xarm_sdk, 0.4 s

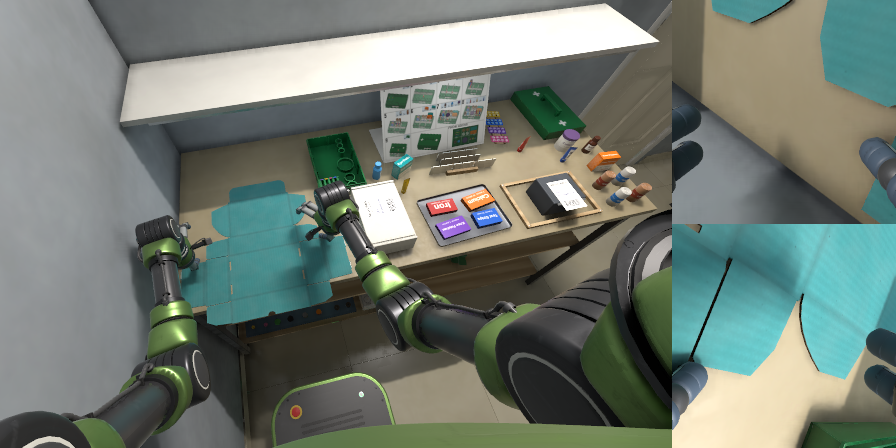R 634 -63 850, 53 37 -77, 63 44 64, 92, tips 0 -54 145, 12 55 146, -12 55 146. L 640 318 850, 64 9 -76, -76 -11 -64, 92, tips 0 54 146, 12 -55 146, -12 -55 146. Base. Head -13 58. Camera 100 -16 1707, 51 -12 -85, -23 -97 0
right.set_servo_cartesian([633.8, -62.5, 849.9, 140.0, 0.3, 125.0])
right.set_gripper_position(618)
right.move_thumb(0.0, -54.0, 145.3)
right.move_index(11.5, 54.7, 146.4)
right.move_middle(-11.5, 54.7, 146.4)
left.set_servo_cartesian([640.1, 317.7, 850.1, -139.8, -0.1, -81.9])
left.set_gripper_position(618)
left.move_thumb(0.0, 53.7, 145.8)
left.move_index(11.5, -55.1, 146.3)
left.move_middle(-11.5, -55.1, 146.3)
base.move(0.0, 0.0, 0.0)
head.move(-13.2, 58.3)

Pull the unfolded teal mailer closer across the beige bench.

right.set_servo_cartesian([632.2, -63.0, 845.4, 140.1, -0.1, 124.9])
right.set_gripper_position(695)
right.move_thumb(0.0, -65.0, 144.3)
right.move_index(11.5, 55.1, 146.4)
right.move_middle(-11.5, 55.1, 146.4)
left.set_servo_cartesian([638.1, 317.9, 845.5, -140.1, 0.0, -81.9])
left.set_gripper_position(705)
left.move_thumb(0.0, 66.7, 143.8)
left.move_index(11.5, -55.4, 146.3)
left.move_middle(-11.5, -55.4, 146.3)
base.move(-24.4, 1.1, 0.0)
